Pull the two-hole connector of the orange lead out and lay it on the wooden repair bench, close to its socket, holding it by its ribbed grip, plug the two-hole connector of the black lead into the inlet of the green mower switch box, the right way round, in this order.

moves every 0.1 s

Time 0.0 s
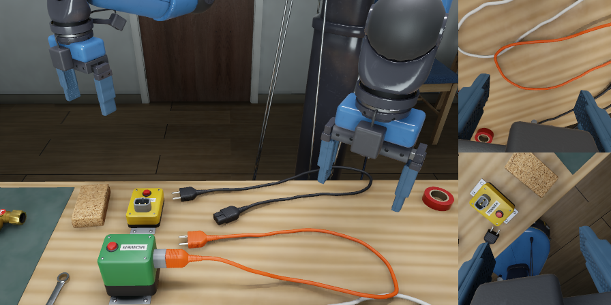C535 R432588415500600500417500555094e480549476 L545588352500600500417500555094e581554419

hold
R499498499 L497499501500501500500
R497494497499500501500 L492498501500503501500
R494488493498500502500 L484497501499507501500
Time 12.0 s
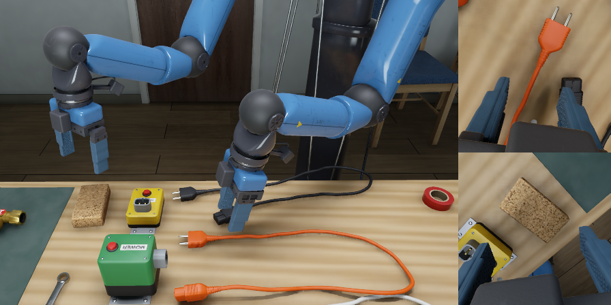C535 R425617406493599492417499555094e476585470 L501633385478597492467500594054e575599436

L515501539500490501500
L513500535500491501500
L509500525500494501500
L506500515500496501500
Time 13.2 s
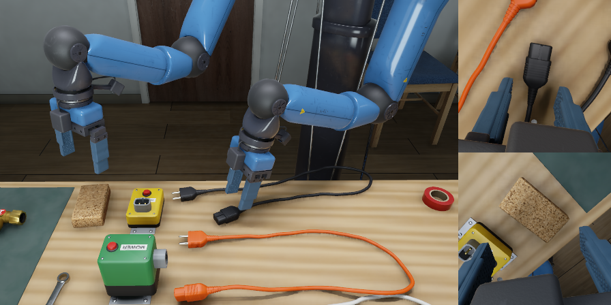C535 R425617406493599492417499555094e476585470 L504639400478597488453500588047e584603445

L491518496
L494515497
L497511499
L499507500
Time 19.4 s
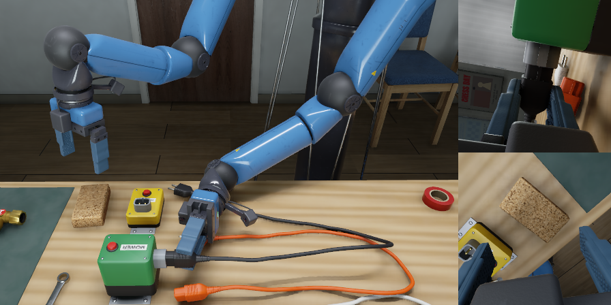C535 R425617406493599492417499555094e476585470 L480633356475501403500600501031e561594439

hold
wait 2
L496499499
L494499499
L492499499500501500500
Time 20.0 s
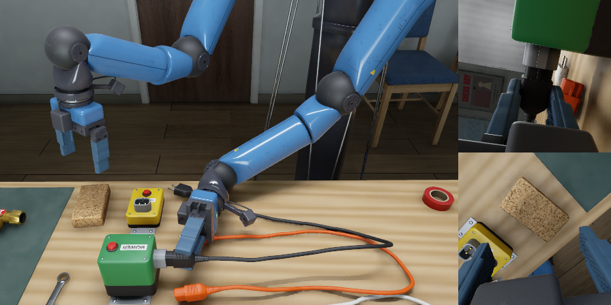C535 R425617406493599492417499555094e476585470 L480633356475501403500600501031e560594438

L490499499
L488499499
L489499499
L488499499501502500500
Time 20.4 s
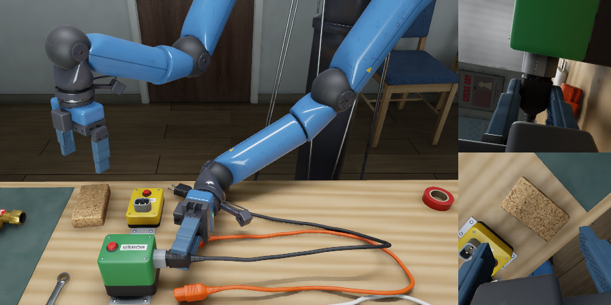C535 R426616406493599492417499555094e476585470 L478633357475500403500600500031e556592438

L488499499
L488499499
L487499499
L487499499
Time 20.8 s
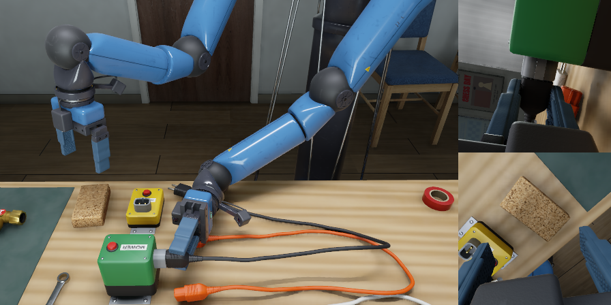C535 R426616406493599492417499555094e476585470 L477633357475500403500600500031e555591437

hold
L491499499
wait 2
L492499499
L494499499
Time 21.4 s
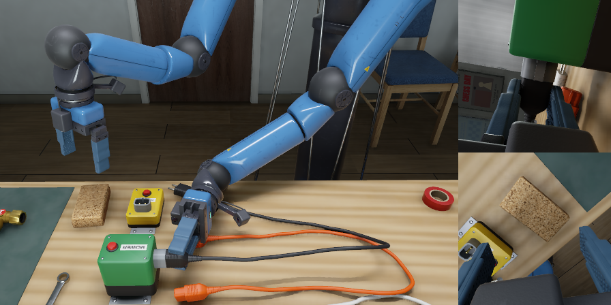C535 R426616406493599492417499555094e476585470 L477633357475500403500600500031e555591437

L496499499
L499499499500501500500
R499500500 L501499500
L501499500
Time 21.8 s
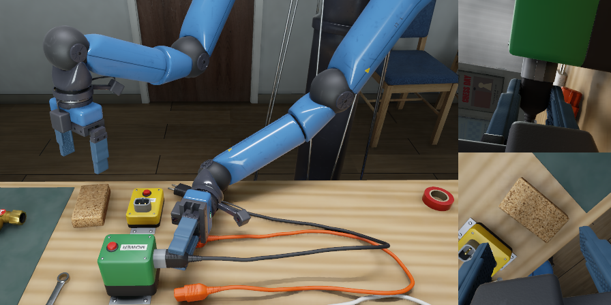C535 R425617406493599492417499555094e476585470 L477633357475500403500600500031e556592438

L502499500
L503499499
hold
hold
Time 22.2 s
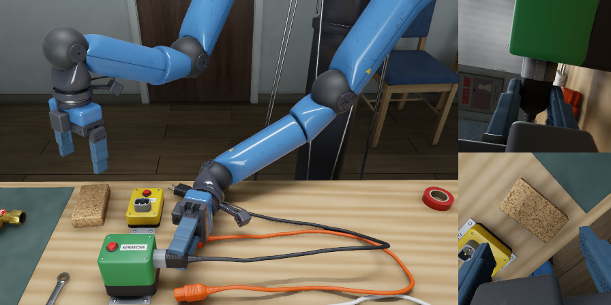C535 R425617406494599492417499555094e476585470 L477633356474500403500600500031e557593438

L501499500500500500500
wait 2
L501499500
L501499500500500500513
hold
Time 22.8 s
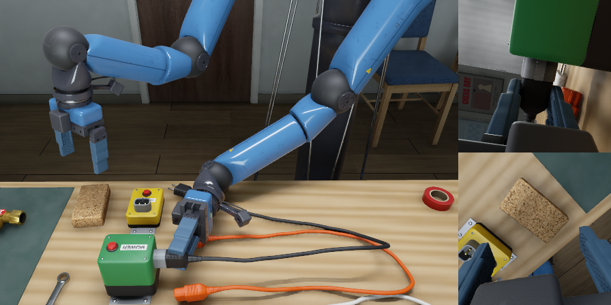C535 R425617406493599492417499555094e476585470 L477633356474500404500600500031e557592438

R501500500
hold
hold
hold
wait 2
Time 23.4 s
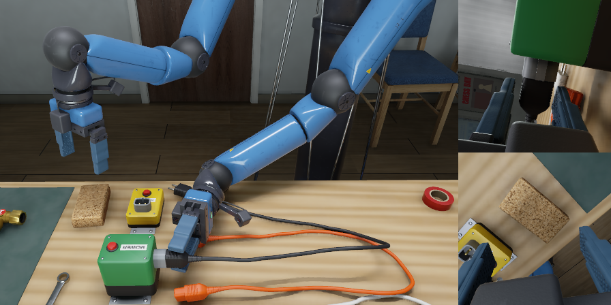C535 R425617406493599492417499555094e476585470 L477632356474500403500600500044e557592438

L501500501
L501500503
L501500507500499500500
L500498512
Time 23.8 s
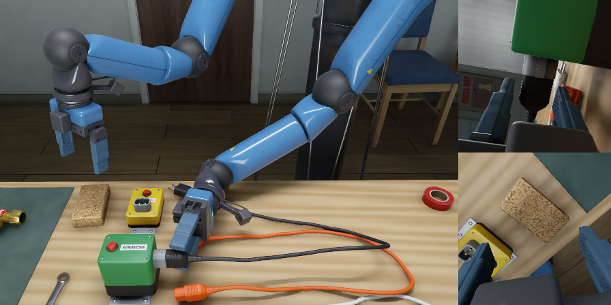C535 R425617406493599492417499555094e476585470 L477632358474500403500600500044e558593439

L498493515499500502500
L498485517499501505500
L497475517498502508500
L497465516496502511500
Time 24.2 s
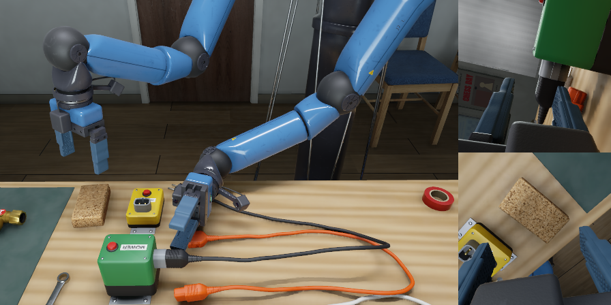C535 R425617406493599492417499555094e476585470 L476628364474498404495600499044e562596443

L496459515496503513500
L497460514496503512500
L498466512497502510500
L498475508498501507500
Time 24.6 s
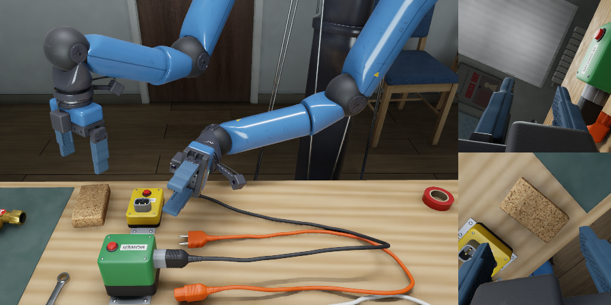C535 R425617406493599492417499555094e476585470 L475609371471487405475597495044e567598446

L499486504498501504500
L500494502499501502500
hold
L500499500
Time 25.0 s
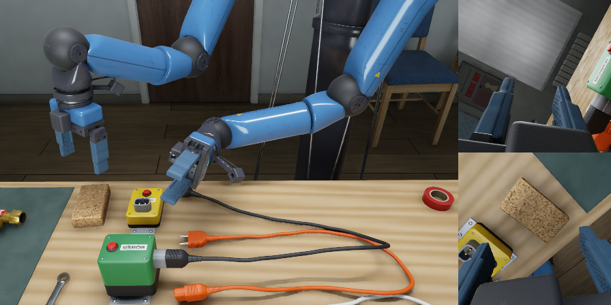C535 R425617406493599492417499555094e476585470 L475605372470485406472596494044e568599446

hold
hold
hold
hold
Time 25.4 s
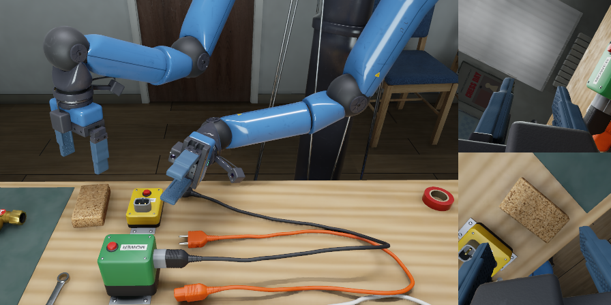C535 R425617406493599492417499555094e476585470 L475605372470485406472596494044e568599446

hold
hold
hold
hold
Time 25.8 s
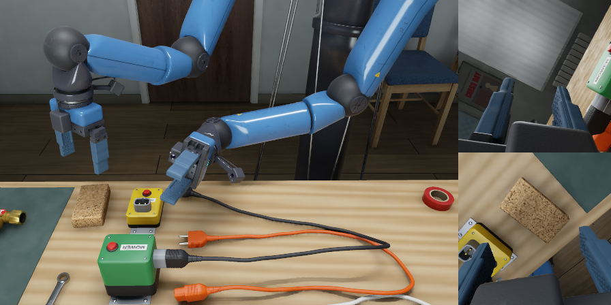C535 R425617406493599492417499555094e476585470 L475605372470485406472596494044e568599446

done
